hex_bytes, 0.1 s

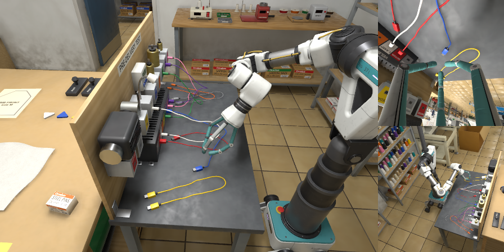R 72 634 612, -53 83 -18, 36 3 -93, 25, tips 0 -20 198, 16 9 198, -16 9 198. Base. Camera 740, 0 64 77, 100 -1 0

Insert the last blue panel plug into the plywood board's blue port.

81A8078827E47FA803D0F800800800800800800800800800800800800
